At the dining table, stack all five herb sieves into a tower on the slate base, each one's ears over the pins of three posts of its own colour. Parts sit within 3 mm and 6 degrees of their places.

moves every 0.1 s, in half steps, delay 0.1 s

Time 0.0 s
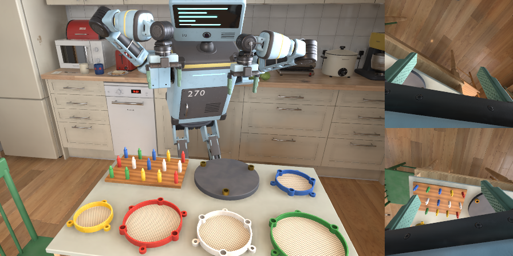C524 R473570510500600500597500524110e406510549 L557584531500600500597500525110e630542553

hold
R500502500 L500502500
Re501492497 Le501496502
R500502500e501484497 L500502500e501490502
R500502500e503474497 Le501486504
Re504470494 L500504500e502484506
Re504464494 Le501478508
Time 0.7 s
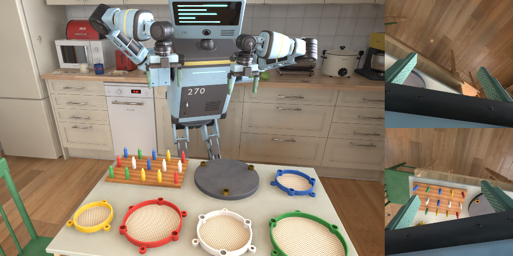C524 R473570510500600500597500524110e407505548 L557585532500600500597500525110e630539554

R500504500e506460493 Le499474509
Re509458494 Le500472511
R500502500e511458496 Le499474513
Re511460496 L502502499e497474514
R500500500e510464498 Le497474514
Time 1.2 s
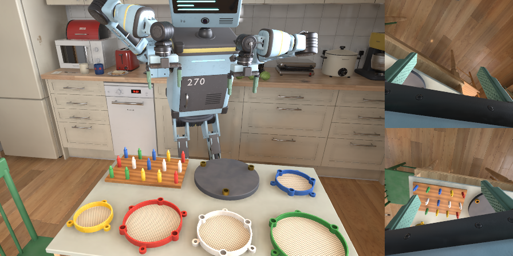C524 R473571510500600500597500524110e409494547 L557585531500600500597500525110e630532557

R500498500e508470499 L500500500e496478512
Re506478500 L500498500e496484510
R500496500 L500496500e497488508
R499500503
hold
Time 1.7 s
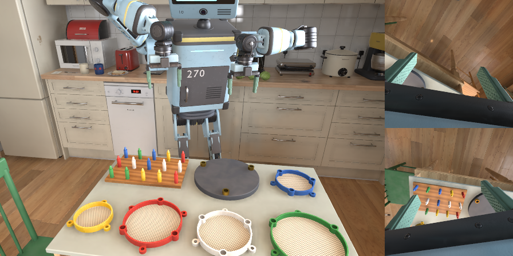C524 R473570510500600500597500524110e411488547 L557585531500600501597500525110e629528560

hold
hold
hold
hold
B506501495
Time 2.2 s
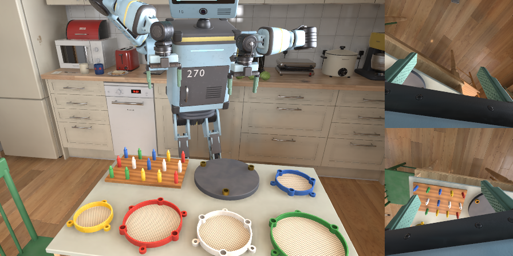C524 R473570510500600500597500524110e411488547 L557585531500600501597500525110e629528560

B518503485
R502500495 B531505474
B542506465
B551507457
B558508451
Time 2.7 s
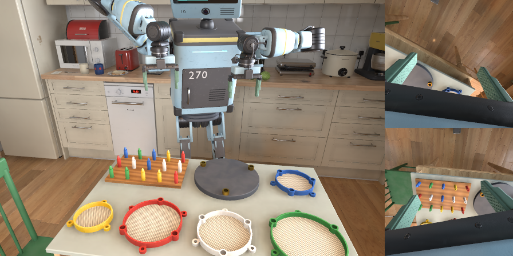C524 R470570498500600500599500514110e411488541 L555584511500600500599500515110e630528531

B561509448
L499500498 B563509447
B562508447
B559507450
B552507456
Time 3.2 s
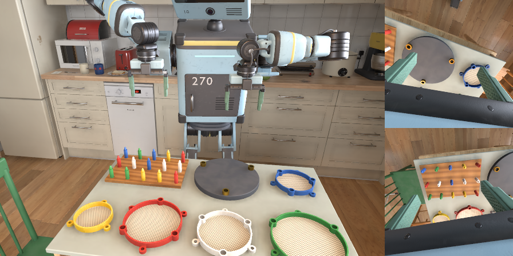C524 R460570476500600500600500494110e411488530 L546585472500600501600500495110e623528477

B544506463
B533505472
B521503481
B509502492
hold
